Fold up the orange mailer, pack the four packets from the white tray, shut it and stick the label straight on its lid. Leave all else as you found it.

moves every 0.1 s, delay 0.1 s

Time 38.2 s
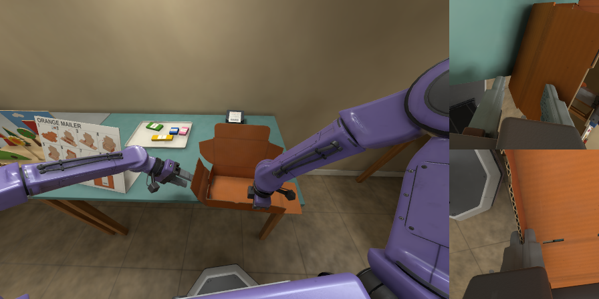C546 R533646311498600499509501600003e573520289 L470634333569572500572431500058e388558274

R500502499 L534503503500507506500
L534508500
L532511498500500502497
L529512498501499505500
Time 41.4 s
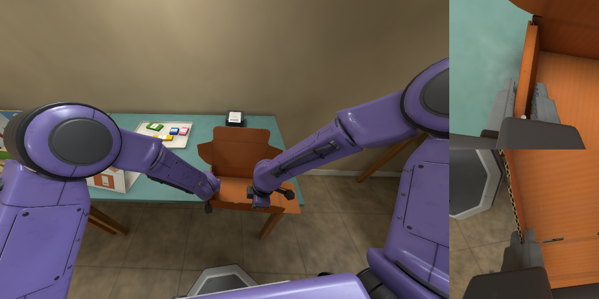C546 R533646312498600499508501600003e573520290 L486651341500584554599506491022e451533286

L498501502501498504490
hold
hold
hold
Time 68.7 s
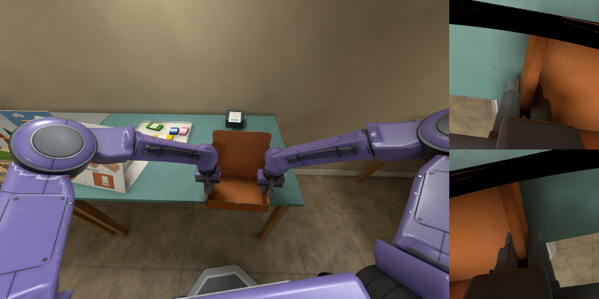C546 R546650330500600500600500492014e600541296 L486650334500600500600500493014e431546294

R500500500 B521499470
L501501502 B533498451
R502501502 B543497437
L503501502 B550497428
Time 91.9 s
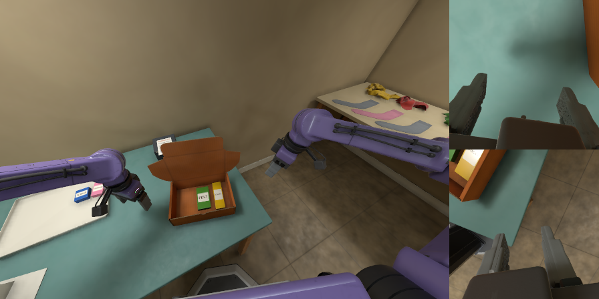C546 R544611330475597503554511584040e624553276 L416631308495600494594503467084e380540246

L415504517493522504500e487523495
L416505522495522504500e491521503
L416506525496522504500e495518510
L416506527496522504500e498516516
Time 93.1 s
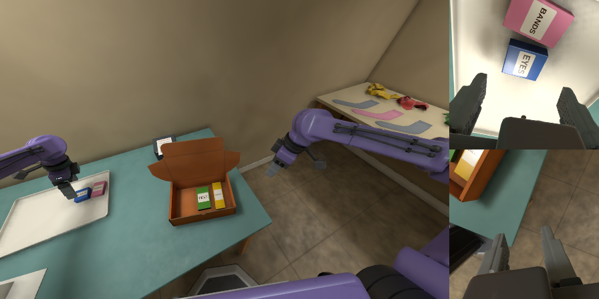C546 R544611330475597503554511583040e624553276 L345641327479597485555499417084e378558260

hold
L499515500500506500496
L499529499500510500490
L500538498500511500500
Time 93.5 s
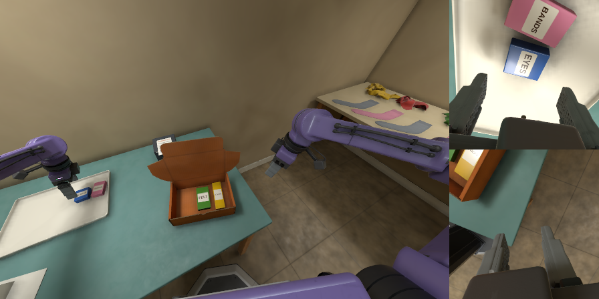C546 R544611330475597503554511584040e624553276 L344643328478597486552500415074e378559261

L500533499500508500500
L500525500
L500517500
hold
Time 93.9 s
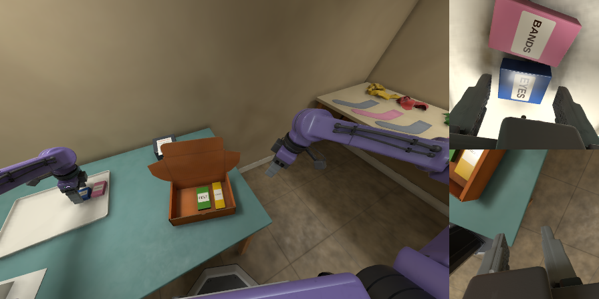C546 R544611330475597503554511584040e624553276 L344654327477597488544499410074e378563262

L501503500500500500478
hold
L500499500
L500498500
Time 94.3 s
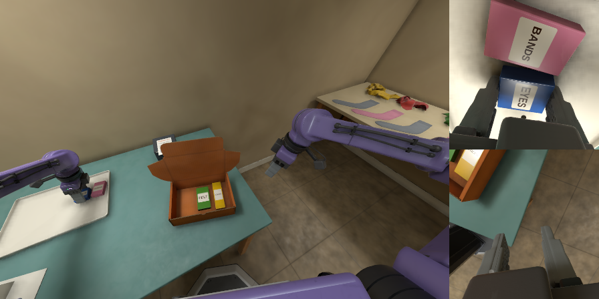C546 R544611330475597503554511584040e624553276 L344656327477597488544499410054e378563263

L500495500
L500480500501500500497
L500466500e495489488
L500468500
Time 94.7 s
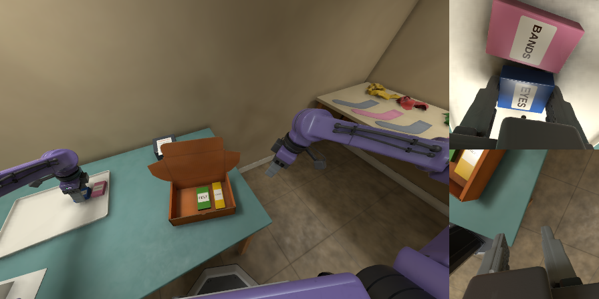C546 R544611330475597503554511583040e624553276 L344652327477597489544500410054e378561260

hold
L500496499
L499500500499500500500
hold
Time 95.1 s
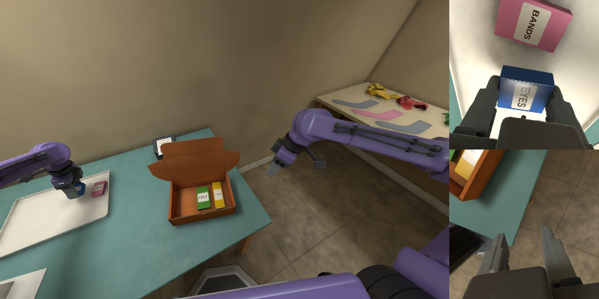C546 R544611330475597503554511584040e624553276 L344646327477597489544500410054e377560259

hold
L527494491500501499500
L553489483501503498500
L575484476502504496500e488486461
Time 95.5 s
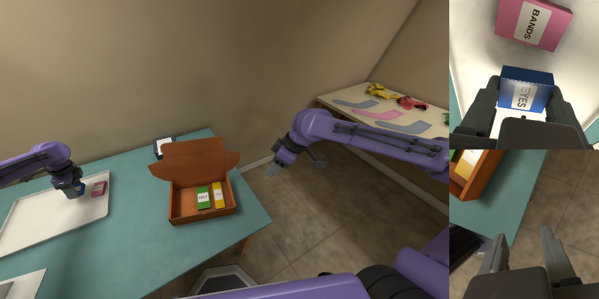C546 R544611330475597503554511584040e624553276 L348645326477597488544499410054e376557255

L579483474502505496496e489493464
L579483474501504495500
L578484474501505495500
L578484475500504495500
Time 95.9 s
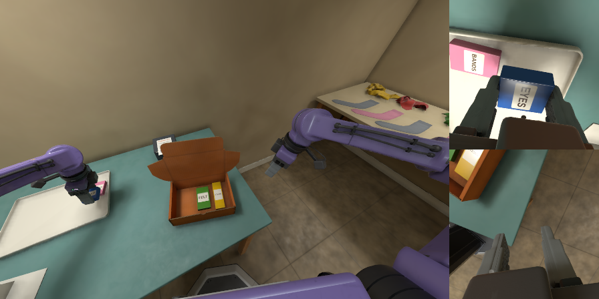C546 R544611330475597503554511584040e624553277 L375639318481598493539501408054e373555244

L580484476501505496500e502489494
L581485479500504497500e508482507
L582488483501505498500e514477519
L582491491500504499500e524468535
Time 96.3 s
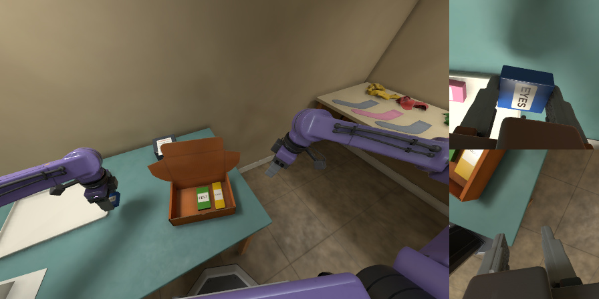C546 R544611330475597503554511584040e624553277 L403634310484599495533501406054e375549245

L582493498500504499500e535465547
L583496505499504500500e546467557
L583498511499504502500e555473561
L583501515499504503500
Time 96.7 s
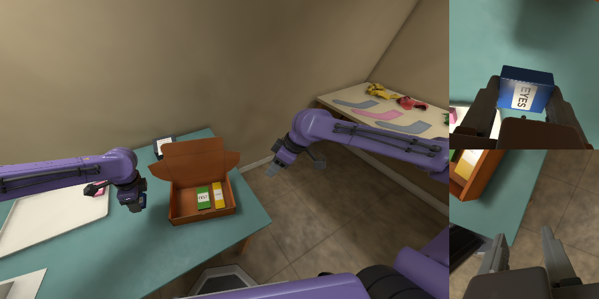C546 R544611330475597503554511584040e624553277 L430631310483598495529501404054e390537263

L582502517499504503500
L582502517499505503500e571494550
L581503517499505503500e571502543
L575512516499504502500e568512538
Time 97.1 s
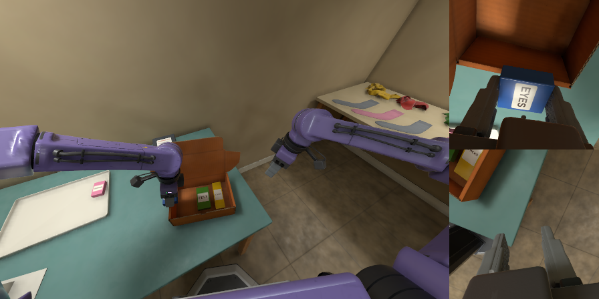C546 R544611330475597503554511583040e624553276 L458632315477597495523500403054e414534281

L564525515499503502500e561521533
L542542512e544529528
L522553509e529535524
L507547505
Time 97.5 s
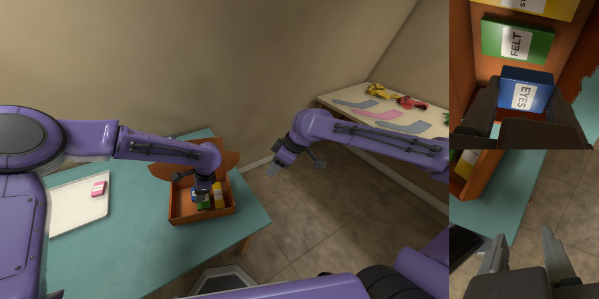C546 R544611330475597503554511583040e623553276 L478641321474596494520499402054e432542292

L501533502
L500515501
hold
hold
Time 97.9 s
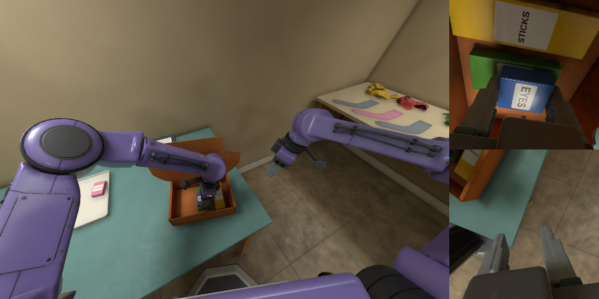C546 R544611330475597503554511584040e624553276 L479652322474597495520500402054e434547294

hold
hold
L500500500500500500510
hold
hold
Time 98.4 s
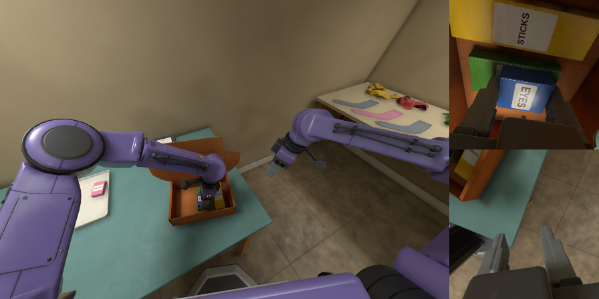C546 R544611330475597503554511584040e624553276 L479652322475597495520500402064e434547295

hold
L500485497
L499458493
L486441488501500499506e472462476
L463445484501499497500e450464468
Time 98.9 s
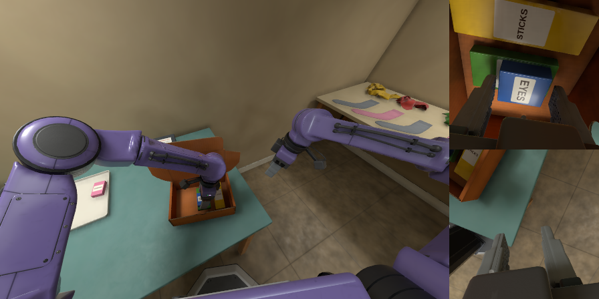C546 R544611330475597503554511583040e624553276 L479644320475597495520500402067e431540290

L439464482501498496507e431476463
L423482483501497495500e423488458
L418493483501497494506e421500452
L417498483501497494500e421510445
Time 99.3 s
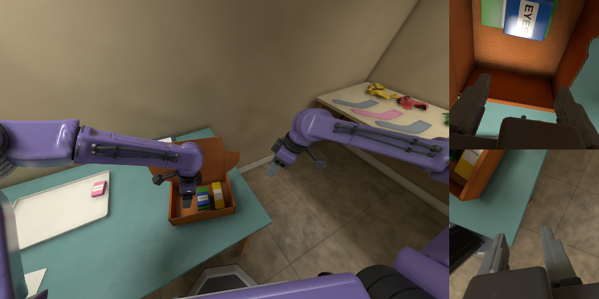C546 R544611330475597503554511584040e624553276 L459632315480598497522501402083e406534276

L417499483501497494506e426519438
L416499486500497495500e433528433
L416501492500497496504e444535435
L415502500500496498500e457539443
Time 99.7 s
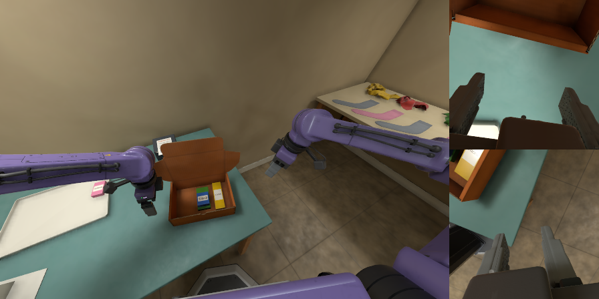C546 R544611330475597503554511584040e624553276 L430631310488599497526501403093e381542254

L416504510500496500500e471534458
L417505520499496501500e483527476
L419506529499496502500e493516495
L420507535498496503500e500507510
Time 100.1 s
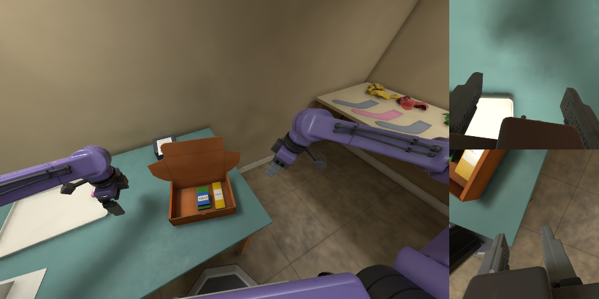C546 R544611330475597503554511584040e624553277 L401632314490599497530500405093e373553243

L421507539499496504500e506501523
L422507541499497505500e510500532
L426512540500497505500e512504538
L432520536500497504500e513511541
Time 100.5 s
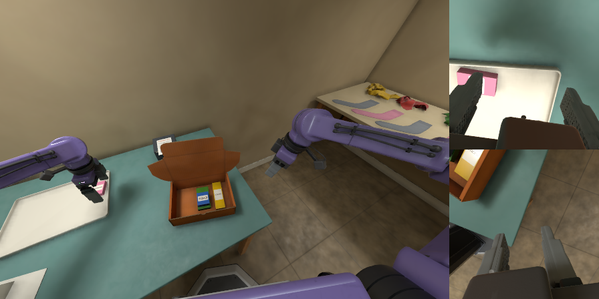C546 R544611330475597503554511583040e624553276 L374634326487599494534499406093e376553252

L448523527500497503500e511515534
L470516516
hold
hold
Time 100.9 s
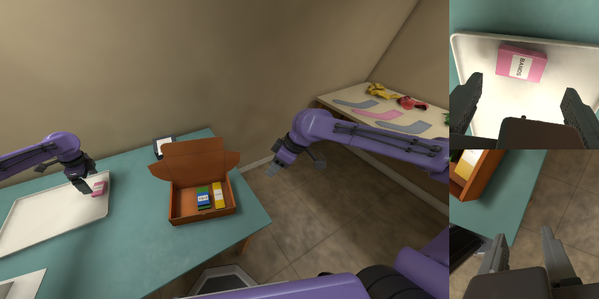C546 R544611330475597503554511583040e624553276 L358641335485599493537499407093e379557261

hold
hold
L499516500500503501500
L499530499500505501496
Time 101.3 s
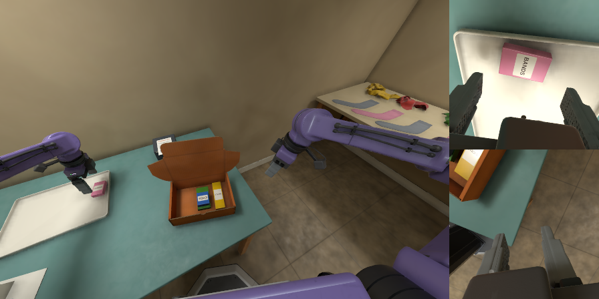C546 R544611330475597503554511584040e624553276 L358641335484599494537500407093e379558261

L500538499500505500500
L500533500500503500500
L500524500
L500517500
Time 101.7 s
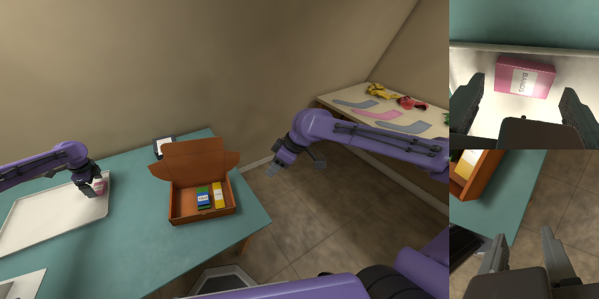C546 R544611330475597503554511584040e624553276 L358653335484598494532500405089e380562264

hold
hold
hold
L501500500500500500478
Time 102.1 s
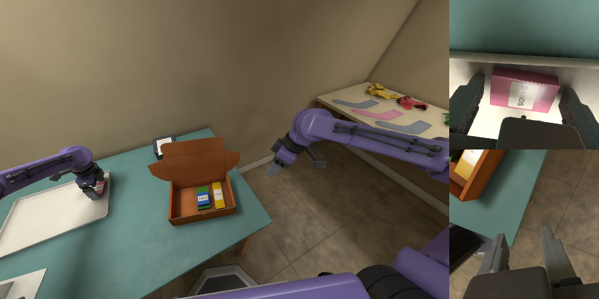C546 R544611330475597503554511584040e624553276 L358656335483598494532500405089e380563265

hold
L500499500
hold
hold
hold
